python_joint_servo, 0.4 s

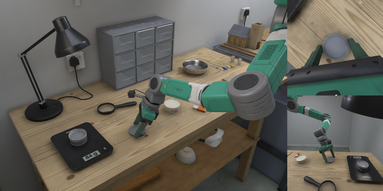R joints -20 73 112 107 138 63 -67, 424 -302 16, 36 -25 -90, -58 -82 0, 72. Torso joints 487. Camera 888 363 664, -52 -68 -52, -79 61 -1
arm.servo_j([-0.356, 1.268, 1.956, 1.862, 2.412, 1.096, -1.165])
arm.gripper.move(0.072)
torso.move(0.487)

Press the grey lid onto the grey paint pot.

arm.servo_j([-0.357, 1.292, 1.931, 1.879, 2.381, 1.114, -1.156])
arm.gripper.move(0.062)
